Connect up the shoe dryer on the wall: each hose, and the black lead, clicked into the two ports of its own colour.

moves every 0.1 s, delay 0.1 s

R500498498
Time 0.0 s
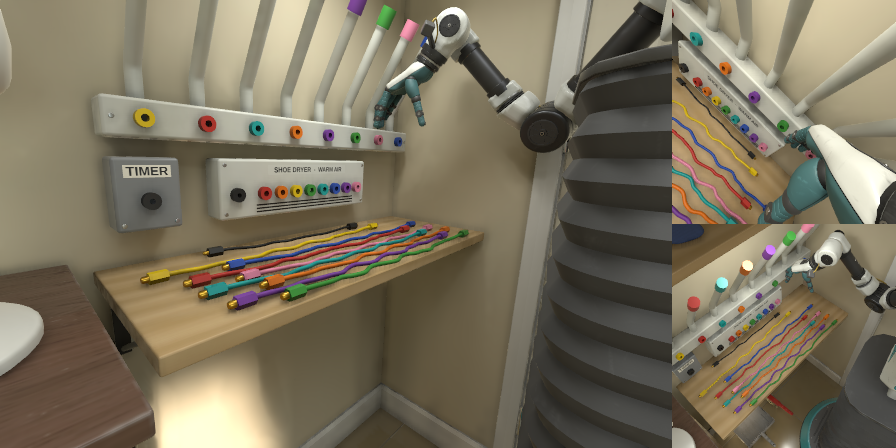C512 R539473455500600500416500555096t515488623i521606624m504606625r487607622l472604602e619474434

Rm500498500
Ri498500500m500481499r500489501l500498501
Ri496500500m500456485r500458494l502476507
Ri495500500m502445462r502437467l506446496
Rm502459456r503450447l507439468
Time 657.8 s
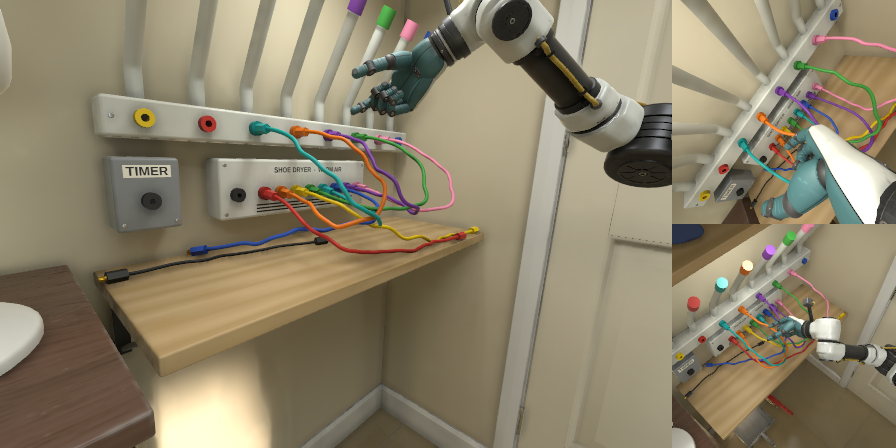C512 R509470391409539488507544589046t515505625i515588626m506544575r490540566l478539560e611494366

R497514476506510486500t500511500i500491500
R497514476506511486500t500510500i500490500
R498513477506511486500t500509500i500490500
R499512479506510487500t500508500i500487500
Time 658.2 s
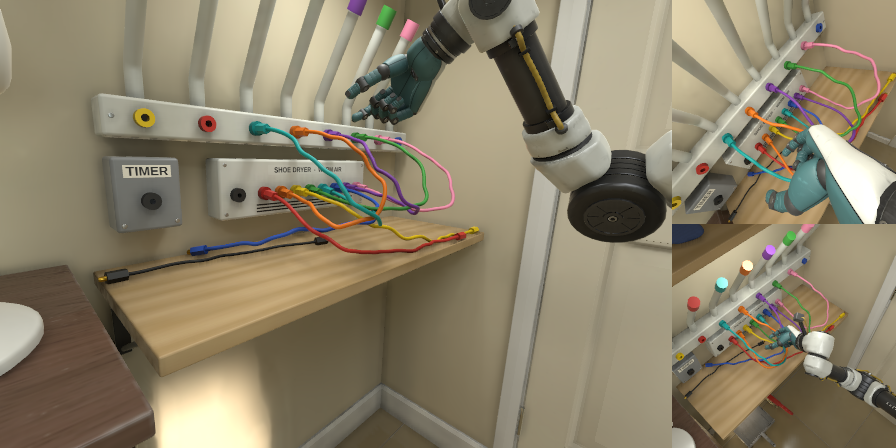C512 R508476383416555502525535590028t515517625i515576626m506544575r490540566l478539560e585508345

R500511481505509489500t500509499i500493499
R501510484504507491500t500509499i500493499
R501508486503506494500t500508498i501489497m500500499r500500499l501500499
R501505490502503496500t500499500i500499500r500501500
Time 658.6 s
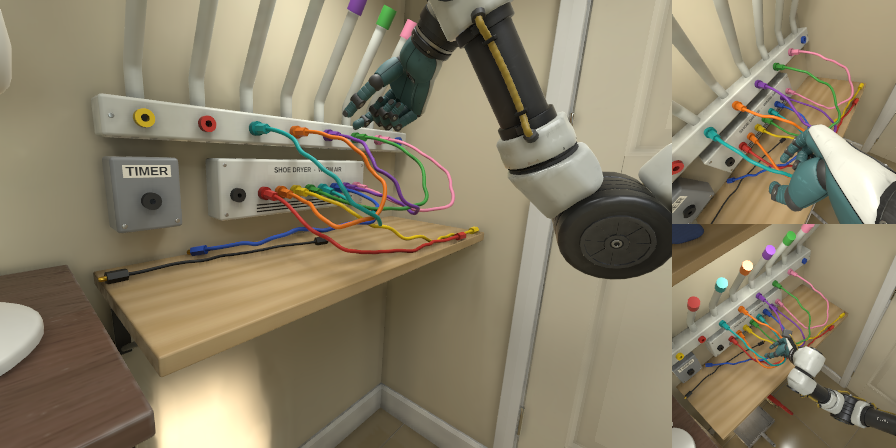C512 R508480378424563512537527589014t515526624i515567625m507544575r490540566l478539560e573511330

Rt500507499i501493499
Rt502525491i503478491m500500497r500501498l500501498
Rt500499500i500501500m500500501r500499500l500500501
Rt499492502i498510503r500500501l500500501
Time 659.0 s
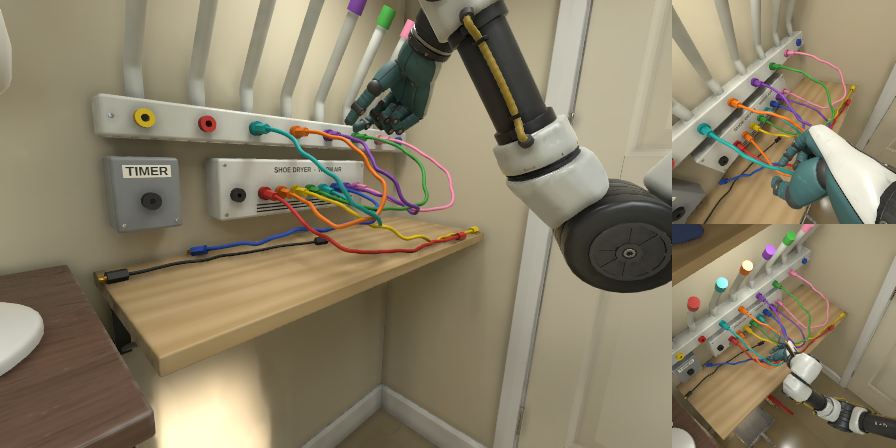C512 R508482377425565514539526588000t516540620i517551621m507544572r490541565l479539558e572511327

Rt499488504i498513504r500500501
hold
B503500501
B510498502
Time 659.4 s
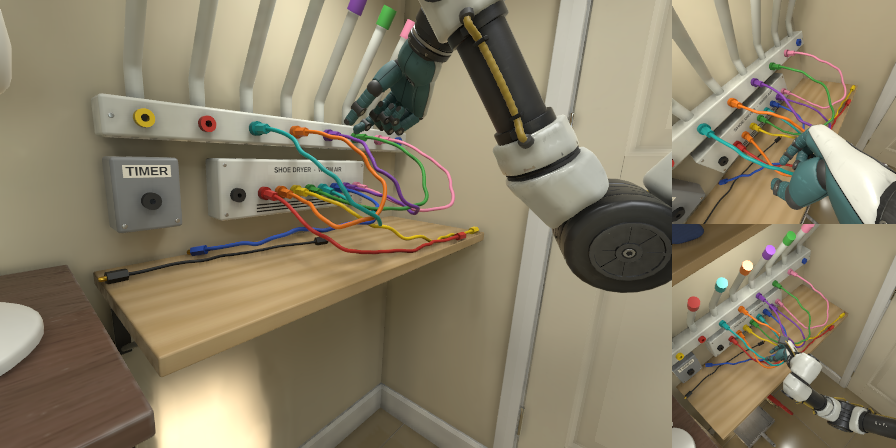C512 R508482377425565514539526588011t515528624i515565625m507544575r490540566l479539560e572511327

B520497505
B530496507
B538495509
B543494510
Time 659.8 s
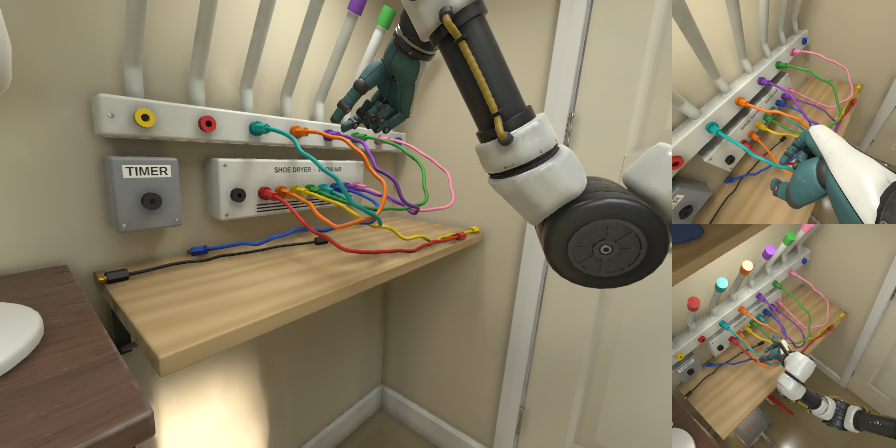C512 R496481378425565513537526589012t515528624i515565625m507544575r490540566l479539560e561511331

B546493511
B546493511
B544494510
B539495509
